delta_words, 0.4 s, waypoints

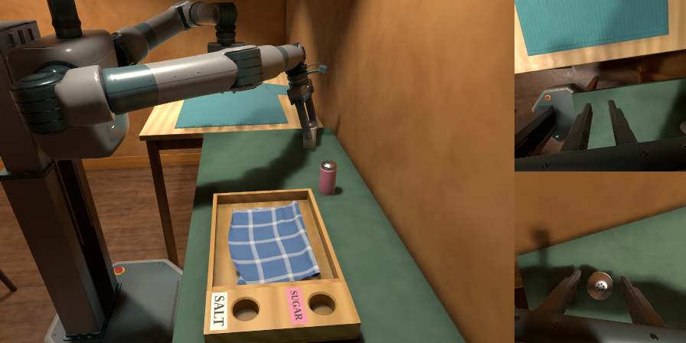R 178 493 1150, 27 96 -11, -37 0 -93, 76. L -117 388 1304, -2 100 0, 100 2 7, 32. Base. Camera 556, -1 49 87, 100 2 0

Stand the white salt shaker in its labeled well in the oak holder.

R right 2 down 7 near 1 tipaway 0 L right 0 B500500500
